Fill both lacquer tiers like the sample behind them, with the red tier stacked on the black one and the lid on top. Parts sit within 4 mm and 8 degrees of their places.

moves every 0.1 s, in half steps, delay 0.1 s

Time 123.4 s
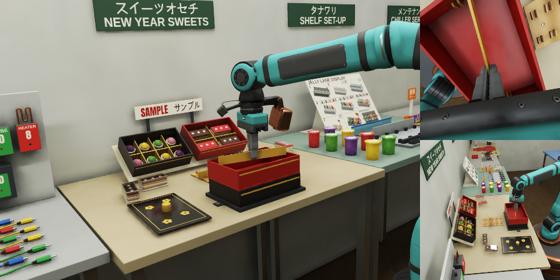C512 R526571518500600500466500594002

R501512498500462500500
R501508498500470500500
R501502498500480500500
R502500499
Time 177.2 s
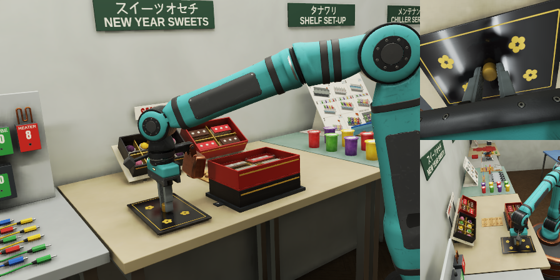C512 R464595489500600500450500586023

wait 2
R502478499
R502458499
R502422499
R506396500500496500500
R521378506500486500500
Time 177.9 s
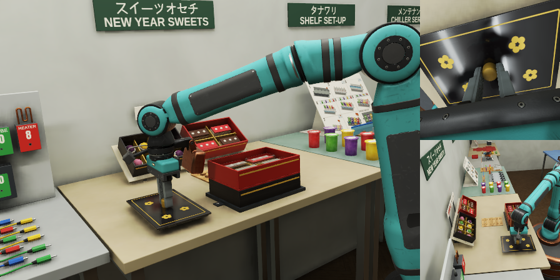C512 R464590489500600500450500586023

R539370516500472500500
R569368529499452502500
R592370540499434502500
R611390548500420500500
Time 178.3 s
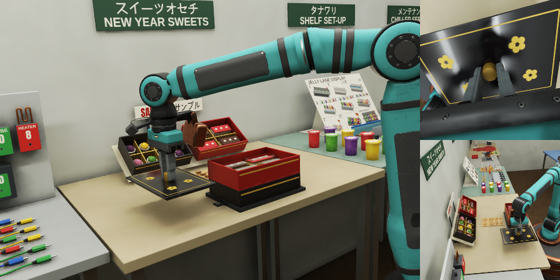C512 R468571491500600500440500580023

R618414552502414501500
R620448553502412501500
R622472553502412501500
R624488554501412498500
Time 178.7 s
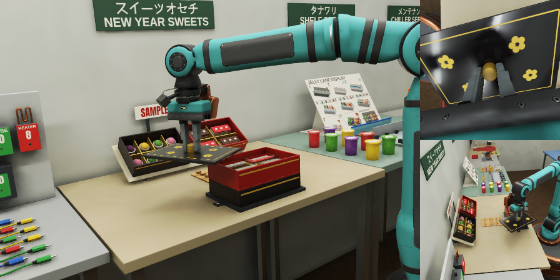C512 R488556500499600500408500540023

R624496554501412498500
R624498554501412498500
R622502553502412501500
R619518550502414501500
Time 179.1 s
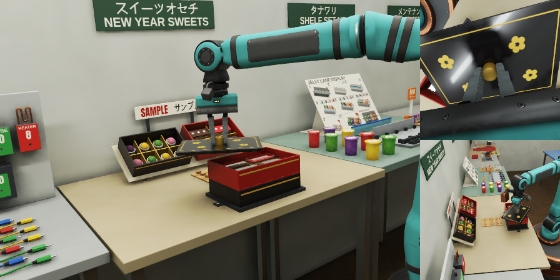C512 R504555508500600499400500499023

R611536548502420501500
R589548539500436500500
R565546528500452500500
R537532515
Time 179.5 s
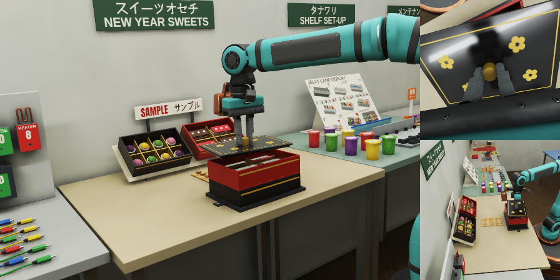C512 R522560516500600500410500457023

R519516506
hold
hold
hold
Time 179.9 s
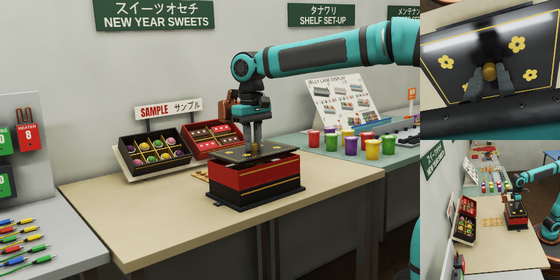C512 R526564518500600500416500446023

hold
hold
hold
R499498498
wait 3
R502496499
hold
hold
R501500498
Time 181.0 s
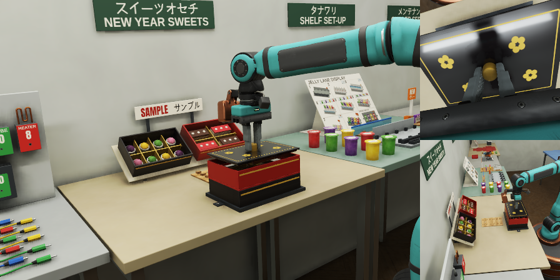C512 R526564518500600500416500446023

R501506498502498501500
R501510498
R502510499
R502510499
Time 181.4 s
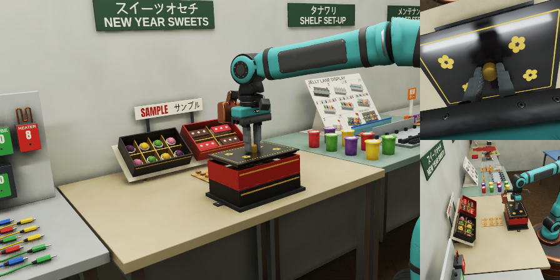C512 R526566518500600500416500446023

R502512499
R502512499
R501510498
R501506498
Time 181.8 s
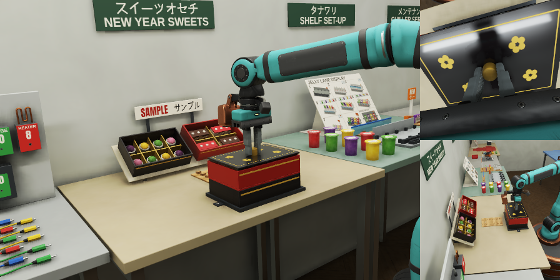C512 R526568518500600500416500446023

hold
hold
hold
R502498499500500500521
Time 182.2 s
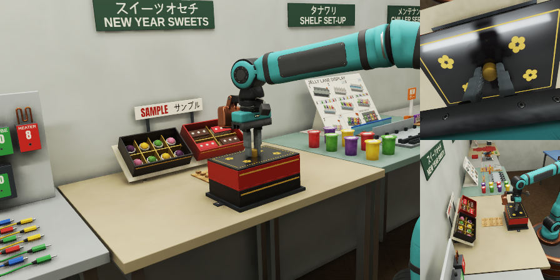C512 R526569518500600501416500446023

hold
hold
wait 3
R501488498500500500540
R501474498500500500540
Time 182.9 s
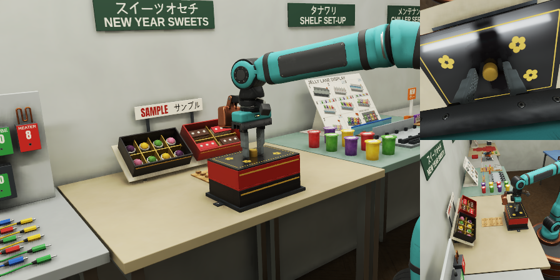C512 R526569518500600500416500446044

R501448498500500500540
R501426498500500500540
R502404499500500500525
R502390499
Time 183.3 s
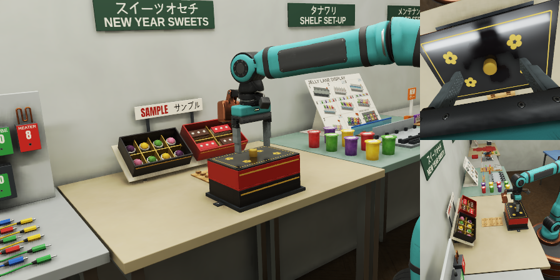C512 R526563518500600500416500446107

R502388499
R501396498
R501416498
R501440498
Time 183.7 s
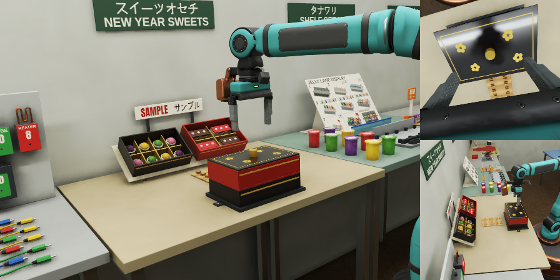C512 R526544518500600501416500446110

R501464498
hold
hold
hold
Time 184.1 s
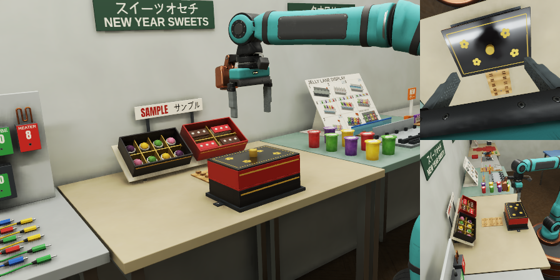C512 R526539518500600500416500446110

hold
hold
hold
hold
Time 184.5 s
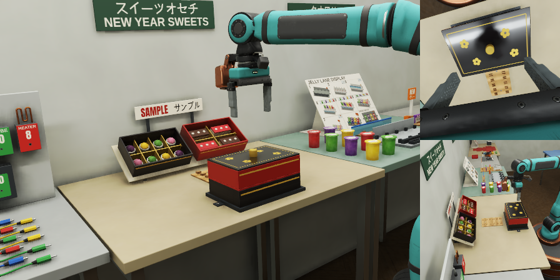C512 R526539518500600500416500446110

hold
hold
hold
hold
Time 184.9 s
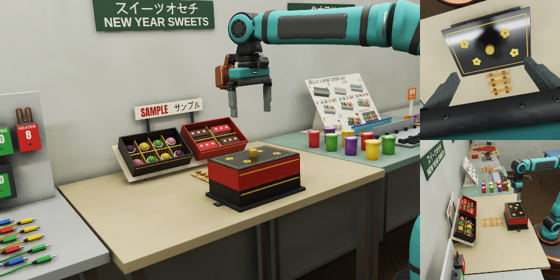C512 R526539518500600500416500446110

done
